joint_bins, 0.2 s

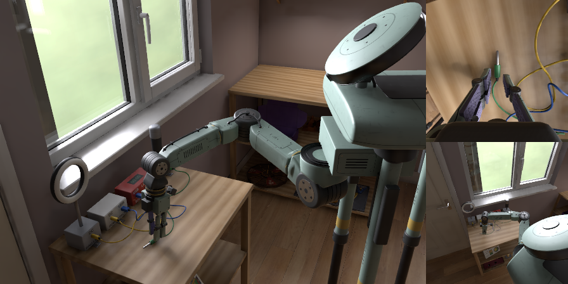R joints 59 99 -93 104 100 -77 -9, 740 -39 799, 8 11 -99, 80 -60 0, 24. Torso joints 597. Base. Camera 456 956 1664, 7 -88 -47, -100 -6 -3

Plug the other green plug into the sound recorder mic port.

128 126 124 128 125 131 128 52 126 128 128 128
